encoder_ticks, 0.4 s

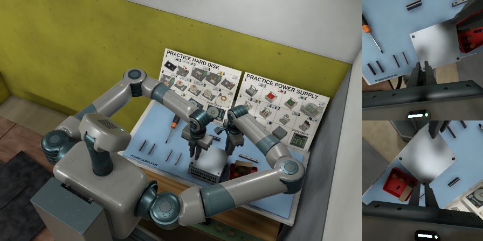R joints 104 48 -106 110 97 -81 -76, 569 -268 129, -1 0 -100, 69 72 0, 15. L joints 92 -2 -89 100 92 -91 100, 463 -147 130, 0 0 -100, -4 -100 0, 15. Torso joints 659. Base. Camera -365 -507 1496, 55 29 -78, 51 -86 4
3228,2599,839,3302,3148,1122,1183,15,3091,2023,1033,3183,3092,1018,3184,15,659,0,0,2048

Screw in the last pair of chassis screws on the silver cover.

3199,2585,842,3293,3122,1132,1039,15,3091,2015,1033,3215,3092,1020,3807,15,659,0,0,2048
